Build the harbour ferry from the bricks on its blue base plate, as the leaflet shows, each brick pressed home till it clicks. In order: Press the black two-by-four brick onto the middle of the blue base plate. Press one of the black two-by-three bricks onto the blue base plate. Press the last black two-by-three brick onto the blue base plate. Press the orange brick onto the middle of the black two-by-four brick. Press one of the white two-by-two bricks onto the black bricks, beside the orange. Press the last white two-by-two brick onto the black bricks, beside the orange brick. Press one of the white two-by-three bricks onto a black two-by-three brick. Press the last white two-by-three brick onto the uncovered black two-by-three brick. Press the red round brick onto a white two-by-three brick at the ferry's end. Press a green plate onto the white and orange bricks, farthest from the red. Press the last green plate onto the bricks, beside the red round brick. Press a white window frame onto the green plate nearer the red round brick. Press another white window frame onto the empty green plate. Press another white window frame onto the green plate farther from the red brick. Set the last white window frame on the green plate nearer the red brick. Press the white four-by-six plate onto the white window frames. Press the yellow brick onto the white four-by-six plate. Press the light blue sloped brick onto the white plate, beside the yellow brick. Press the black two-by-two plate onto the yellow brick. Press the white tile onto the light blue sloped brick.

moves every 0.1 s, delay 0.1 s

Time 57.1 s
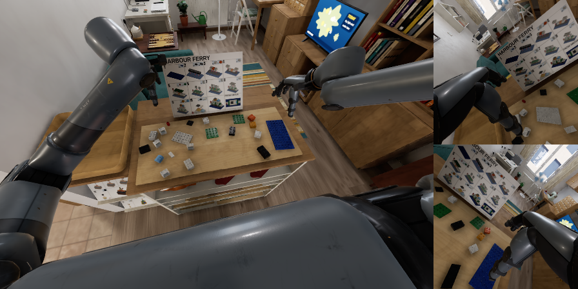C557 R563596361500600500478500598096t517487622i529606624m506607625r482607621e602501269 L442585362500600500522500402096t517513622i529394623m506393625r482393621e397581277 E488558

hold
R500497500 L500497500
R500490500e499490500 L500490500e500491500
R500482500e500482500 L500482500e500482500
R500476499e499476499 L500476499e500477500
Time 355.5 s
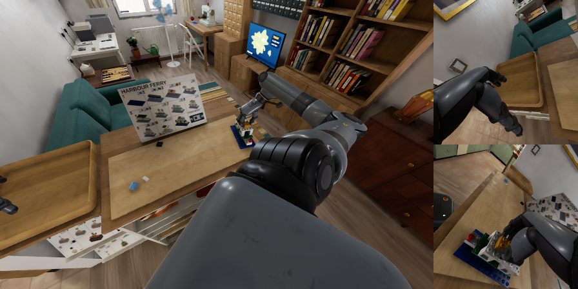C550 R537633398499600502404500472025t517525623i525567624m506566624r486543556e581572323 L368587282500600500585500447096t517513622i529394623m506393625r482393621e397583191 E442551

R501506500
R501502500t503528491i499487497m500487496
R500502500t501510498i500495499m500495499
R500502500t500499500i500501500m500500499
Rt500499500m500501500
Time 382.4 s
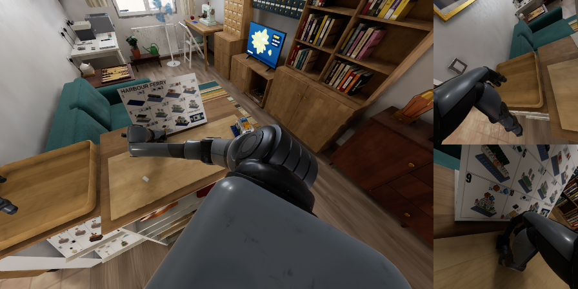C551 R417659383500600501528499596007t517529608i525561609m506544568r487541560e496602329 L368587282500600500585500447096t517513622i529394623m506393625r482393621e397583190 E442551

R537482504500497500500
R549486505500496500500m500500501
R553487506500496500500
R553486506500497500500t501504498i500495498m500501500e555498505
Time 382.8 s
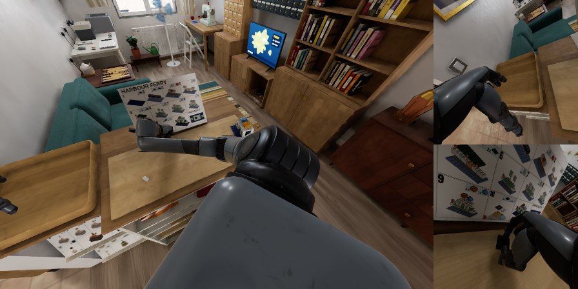C551 R430651385499600501524499597007t517529608i525561609m506544566r487542559e512604332 L368587282500600500585500447096t517513622i529394623m506393625r482393621e397583190 E442551

R553486506500497500500m500500499r500500499e555494504
R553486505500496499500e554491500
R554486505499496499500t501504499m500500499e553489497
R553486506499496500500e552486494
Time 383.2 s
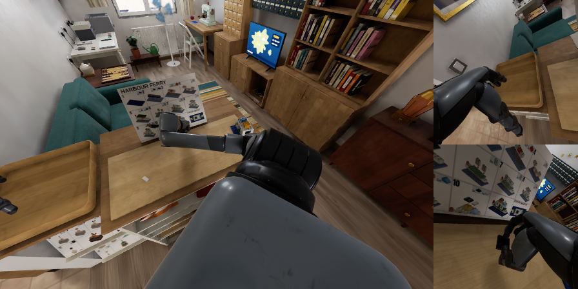C551 R453646387499600501519499598007t517529607i525561609m506544566r487542559e535602333 L368587282500600500585500447096t517513622i529394623m506393625r482393621e397583190 E442551

R553487506500496500500e550483491
R553486507500497499500e548481488
R553486508500497499500e545480485
R552486510500496500500e543479483
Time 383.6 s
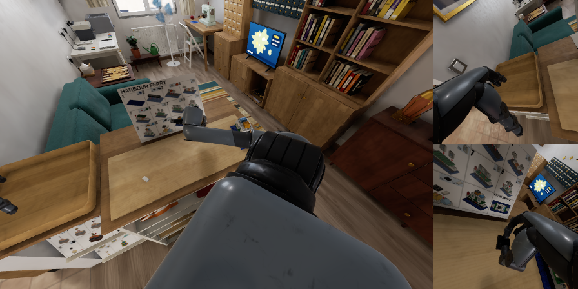C551 R475640390499600501513499599007t517529608i525560609m506545566r487542559e557595330 L368587282500600500585500447096t517513622i529394623m506393625r482393621e397583190 E442551

R552487512500496500500e539479481
R552487513500497500500
R552486511500497500500
R552487508500496499500
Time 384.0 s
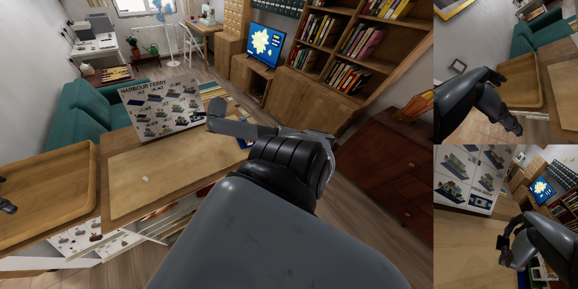C551 R498634395498600500508500600007t517529608i525560609m506545566r487542559e574587321 L368587282500600500585500447096t517513622i529394623m506393625r482393621e397583190 E442551

R553487505501496499500
R553487502501497500500e525483468
R553487500500497500500e522485467
R548491499500497500500e512500467
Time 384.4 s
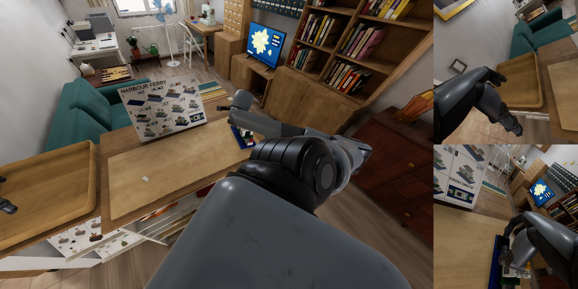C551 R520628397498600501502499600007t517529608i525560609m506545566r487542559e586580308 L368587282500600500585500447096t517513622i529394623m506393625r482393621e397583190 E442551

R539498498500498500500e505510471
R526505498500498499500e500513479
R514510499500499499500e496514488
R504509500e495512494
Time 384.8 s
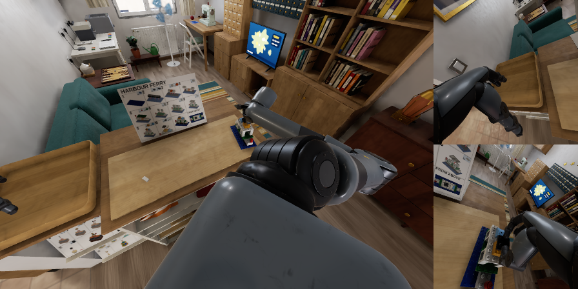C551 R537627397498600501498499600007t517529608i525560609m506545566r487542559e589582297 L368587282500600500585500447096t517513622i529394623m506393625r482393621e397583191 E442551

hold
R500501500
hold
hold
hold
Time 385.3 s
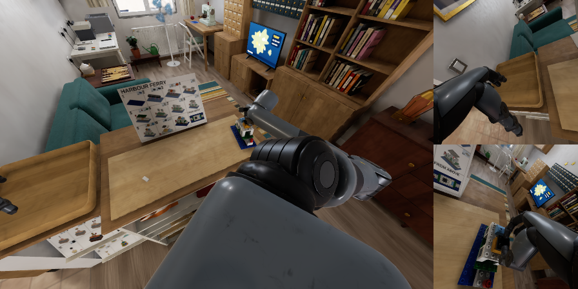C551 R538629397498600501498499600007t517529608i525560609m506545566r487542559e588585295 L368587282500600500585500447096t517513622i529394623m506393625r482393621e397583190 E442551

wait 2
R500502501500499503500
R500505503500499506500
R501506503
R500504501500500502500
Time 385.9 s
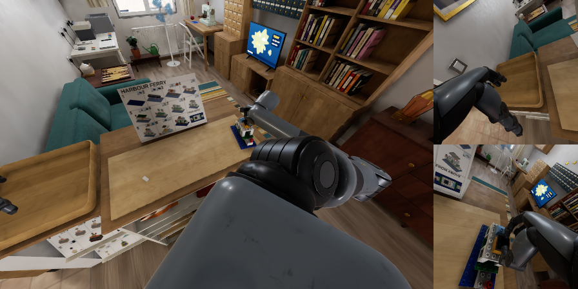C551 R538630397494600501497499600007t517529608i525560609m506545566r487542559e588586294 L368587282500600500585500447096t517513622i529394623m506393625r482393621e397583190 E442551

R500502498
R499502497
R500502497t502505498m500500499r500501499
R502501498
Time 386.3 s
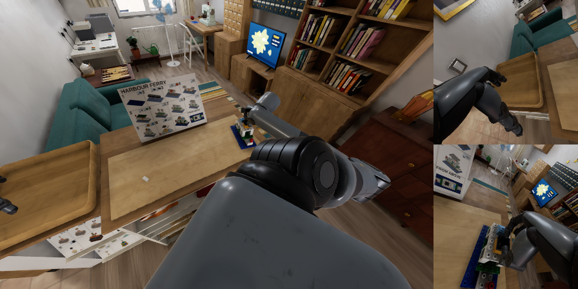C551 R538631397493600501497499600007t516529608i525560609m506545566r487542559e588586294 L368587282500600500585500447096t517513622i529394623m506393625r482393621e397583190 E442551

R503501500
R502501502
R500501502
R499501502
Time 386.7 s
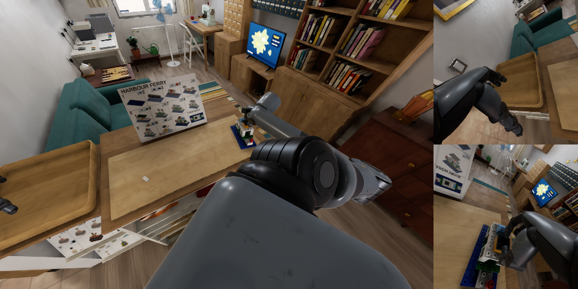C551 R539631397493600501497499600007t517529608i525560609m506545565r486543558e588586293 L368587282500600500585500447096t517513622i529394623m506393625r482393621e397583191 E442551

R499501501
R499501500
R500501499
hold
hold
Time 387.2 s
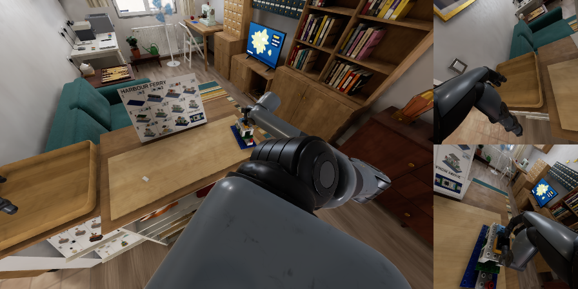C551 R538631397493600501497499600007t516529608i525560609m506545565r486543558e588586293 L368587282500600500585500447096t517513622i529394623m506393625r482393621e397583190 E442551

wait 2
R500503500
R500505500499500500500
R500508500
R500510500
R500512500498500500500
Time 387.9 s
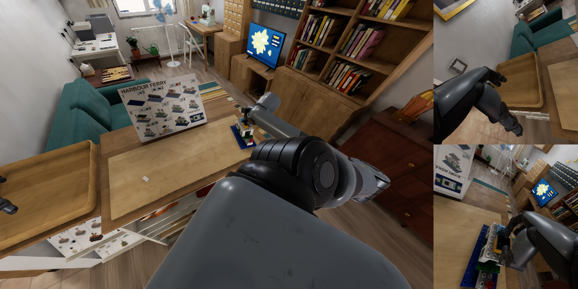C551 R538631398492600501497499600007t516529607i525561609m506545565r486543558e588586294 L368587282500600500585500447096t517513622i529394623m506393625r482393621e397583191 E442551

R500514500
hold
hold
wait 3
R500515501
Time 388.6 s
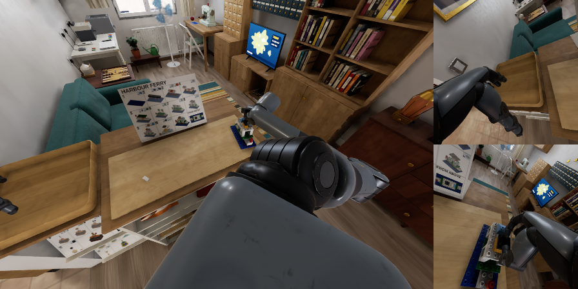C550 R538632398492600500497499600007t516529606i525562608m506545565r486543558e588587295 L368587282500600500585500447096t517513622i529394623m506393625r482393621e397583192 E442551

R500516501
hold
hold
R500516501
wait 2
R500511500499501499500
R500506500500502499500
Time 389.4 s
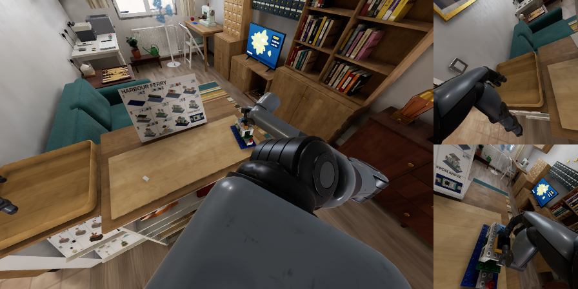C550 R538632399492600501497499600007t516529606i525562608m506545565r486543558e587587296 L368587282500600500585500447096t517513622i529394623m506393625r482393621e397583192 E442551

R500502500500503499500
R500499500500503500500
R500500502
R500502502
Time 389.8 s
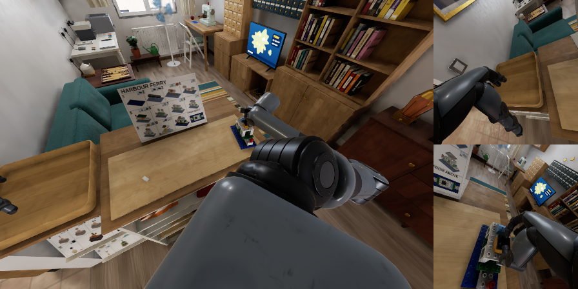C551 R538631397493600501501499600007t516529607i525561609m506545565r486543558e587587293 L368587282500600500585500447096t517513622i529394623m506393625r482393621e397583190 E442551

R499502501
R500502499 L500500501
R501502498
hold
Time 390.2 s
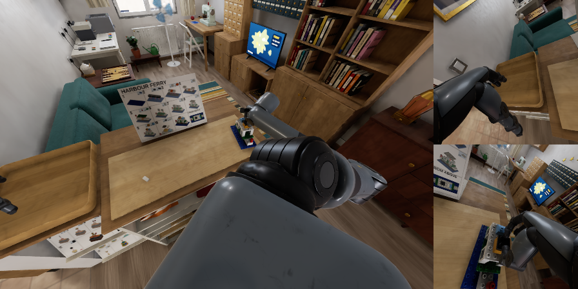C551 R538631398493600501501499600007t516529607i525561609m506545565r486543558e587588294 L368587282500600500585500447096t517513622i529394623m506393625r482393621e397583191 E442551

R502502499
R502502500
R500502501
R499502502
